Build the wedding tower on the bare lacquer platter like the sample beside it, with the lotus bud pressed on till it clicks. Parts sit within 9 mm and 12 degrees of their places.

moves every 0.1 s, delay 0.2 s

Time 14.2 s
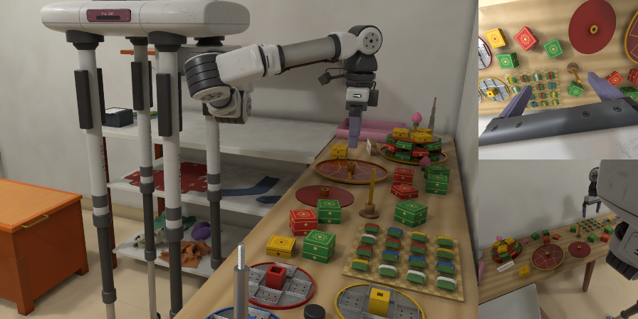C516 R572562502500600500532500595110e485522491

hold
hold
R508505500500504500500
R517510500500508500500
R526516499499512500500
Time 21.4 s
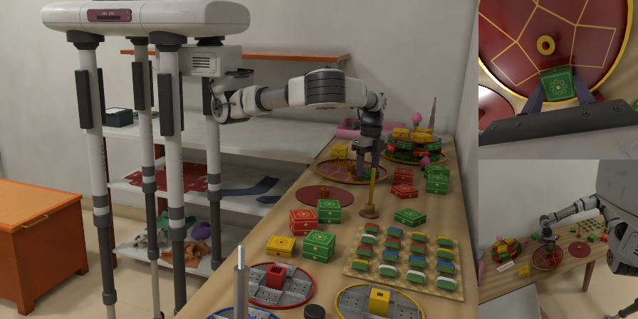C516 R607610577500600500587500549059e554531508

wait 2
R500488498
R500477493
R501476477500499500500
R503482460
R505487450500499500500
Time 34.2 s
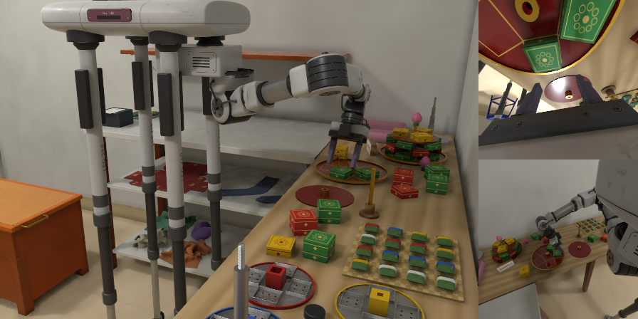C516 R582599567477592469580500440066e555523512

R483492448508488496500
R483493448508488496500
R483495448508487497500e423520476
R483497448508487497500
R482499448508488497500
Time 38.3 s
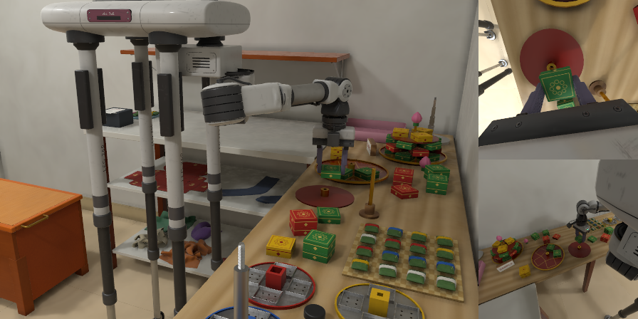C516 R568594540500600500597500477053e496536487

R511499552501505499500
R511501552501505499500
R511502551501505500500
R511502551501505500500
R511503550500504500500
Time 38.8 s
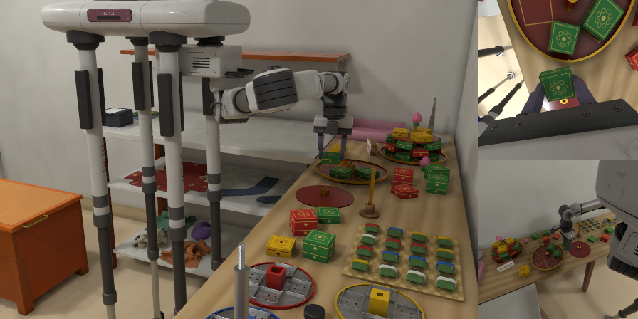C516 R574593568500600499595499468053e526529493

R511504548500504500500
R509504541501504500500
R507505533501503499500
R504508521500502499500
R502511512500501500500
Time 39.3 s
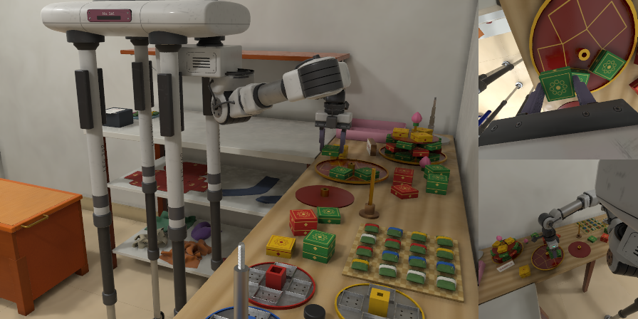C516 R580595594500600500592500460053e552525509

R501513505
R500513501
R500510499
R500506500
R500503500
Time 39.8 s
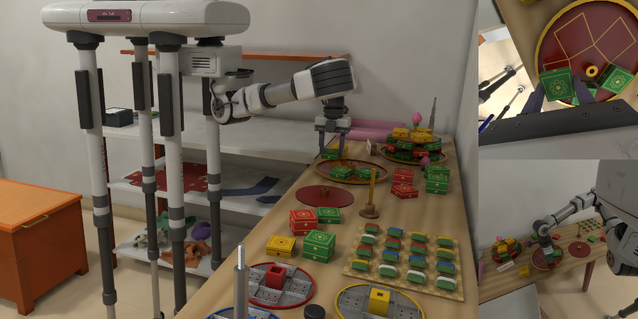C516 R582601600500600500591500458053e559526515

hold
hold
R501505500
R501510501
R501513501
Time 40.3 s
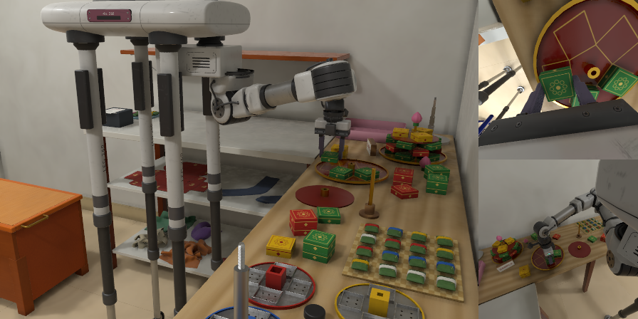C516 R582603600500600500591500458053e559527515

R500514500
R500511500
R499507500500500500514
R500503500
hold
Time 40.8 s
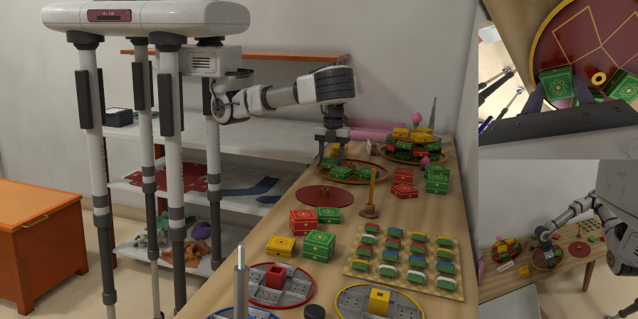C516 R582609600500600500591500458053e561530515

hold
hold
hold
R499488499
R498477494
R495476478500498500500
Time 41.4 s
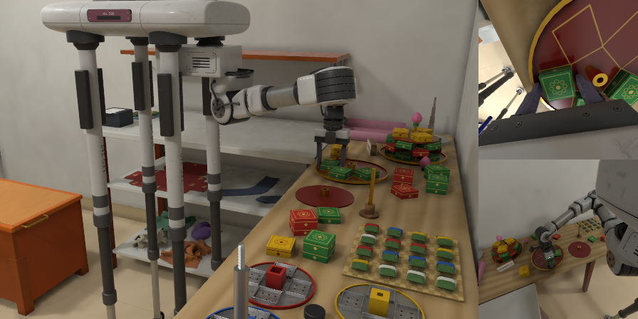C516 R582610600500600500591500458067e561531515

R492482461500496500500
R490488452500496500500
R489491450500495501500
R489493449500495501500
R489494449500495500500
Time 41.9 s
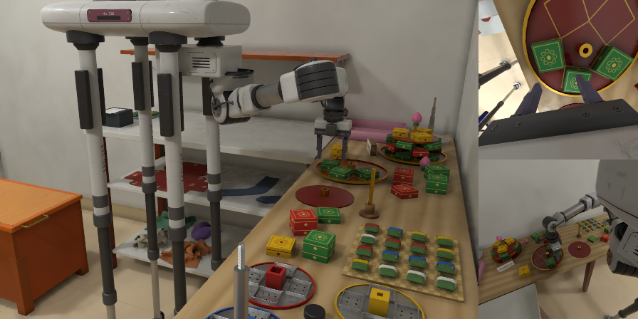C516 R579600586501600500593500462067e545526503

R489496449500495500500
R489497449499496500500e444512481
R489498448499496501500
R489499448499495501500
R489500448500495500500
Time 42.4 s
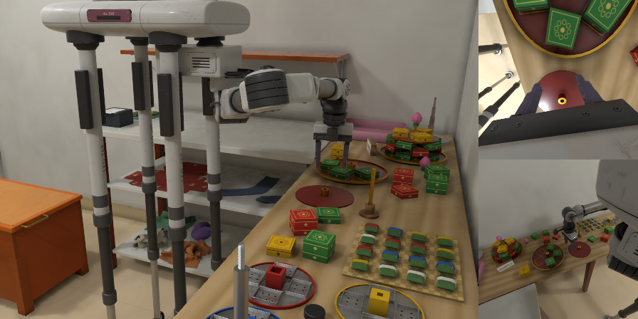C516 R572597556500600500596500472067e508532488

R489501449500495500500
R489502448499495500500
R489504449499495500500
R488505450499496500500
R489505451499496501500
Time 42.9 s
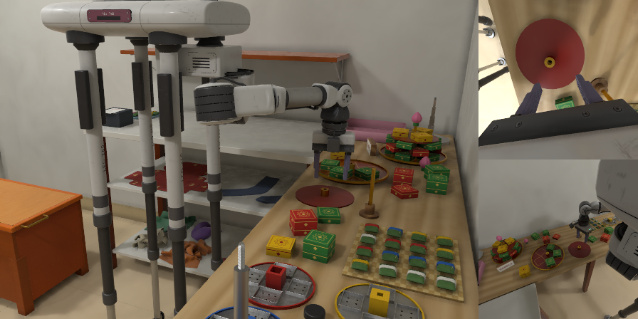C516 R566597531500600501598500480067e487537487

R491505459500496501500
R493506468500497500500
R496509479499498500500
R498512488
R499514495
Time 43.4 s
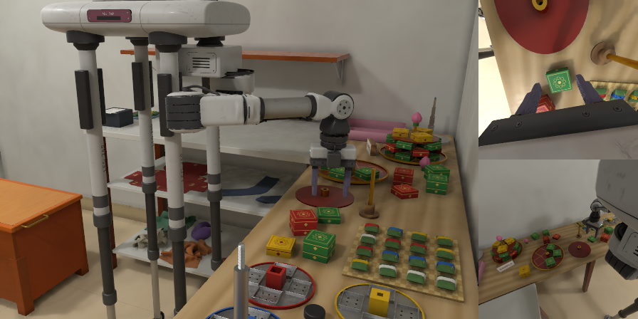C516 R560600507500600501599500487067e472542489

R500514499
R500510500
R500506500
R500503500
hold
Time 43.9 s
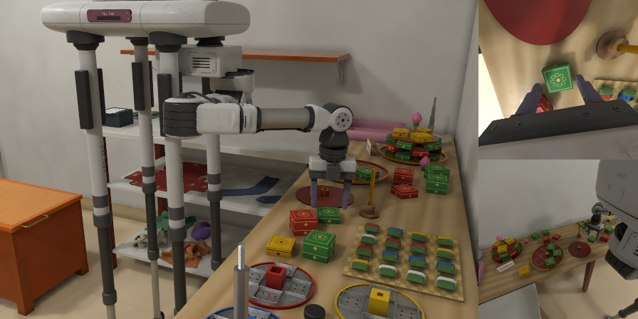C516 R559606504500600500599500488067e471545489

hold
R500505500500499500497
R500510500
R500512501
R500511501500500499497
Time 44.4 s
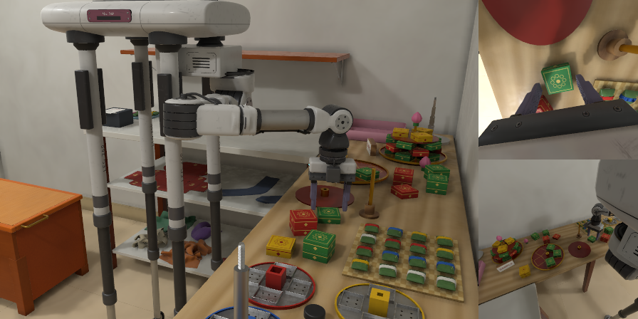C516 R559608504500600500599500488067e471546489

R500507500
R500504499500500500497
hold
R500500500500500500497
hold
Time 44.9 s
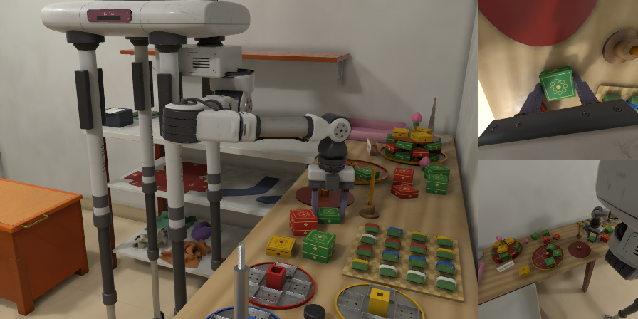C516 R559613504500600500599500489058e471548489

R500500500500500500497
hold
R500498501
R501487502
R503476507
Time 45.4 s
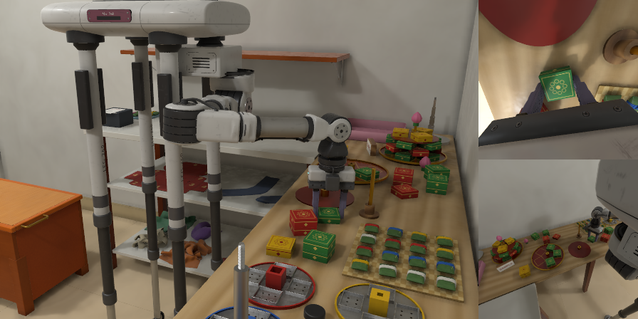C516 R559613504500600500599500489054e471548489

R508474522
R514477538
R517482547
R518487550
R518490550
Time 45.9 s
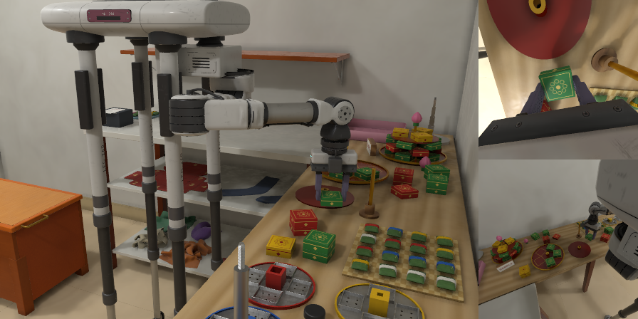C516 R563602513500600500599500489054e477542488

R519492551501500500500
R519493551
R519495551
R518496551e555495508
R518496551
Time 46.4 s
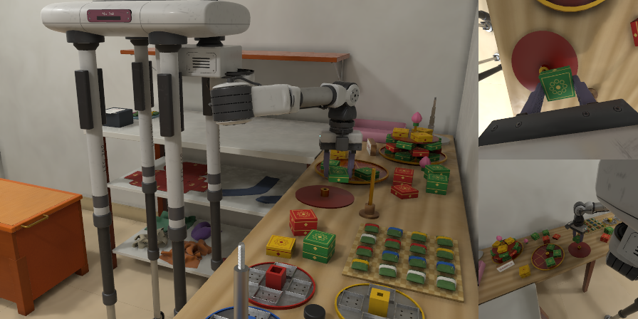C516 R573597540500600500599500489054e501536487

R519497551
R519498551
R518498551
R518498551
R519499551
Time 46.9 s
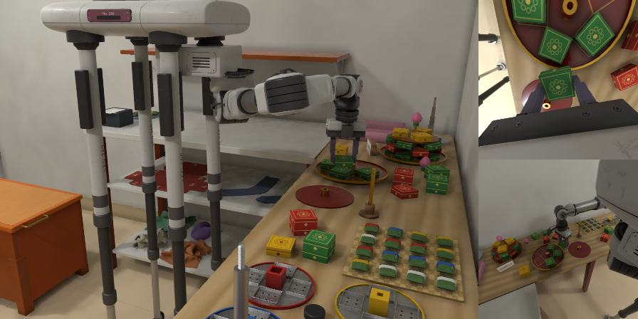C516 R584595567500600500599500489054e532532495

R519501551
R518502550
R517501548
R515502541
R512503532
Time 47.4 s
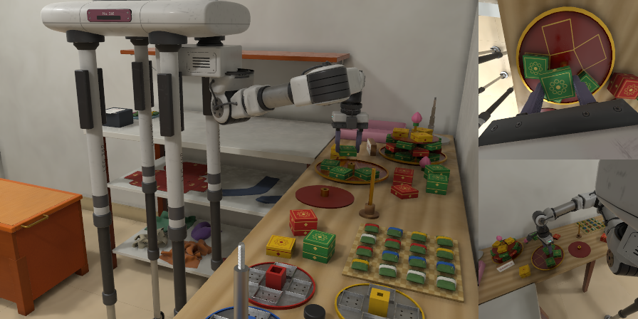C516 R594595595499600500599501489054e559529513

R507507520
R504511511
R502513504
R500513501
R499509500
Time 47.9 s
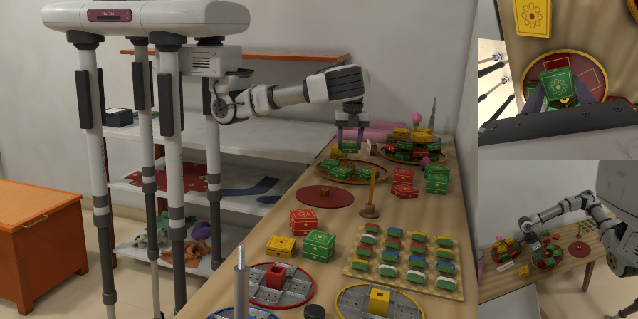C516 R600598610500600500599500489054e570530526

R500506500
hold
hold
hold
hold
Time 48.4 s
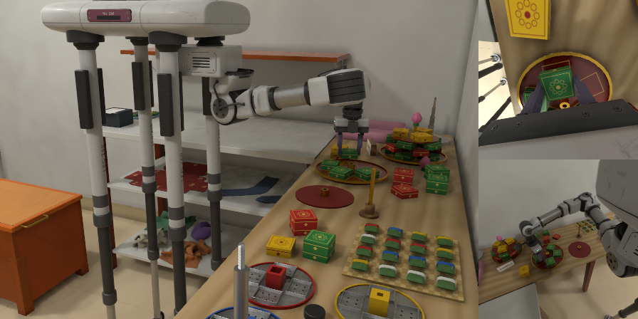C516 R600603610500600500599500489054e571533526

R500501499
R500505500
R499510500
R500513500
R500514500
R500511500
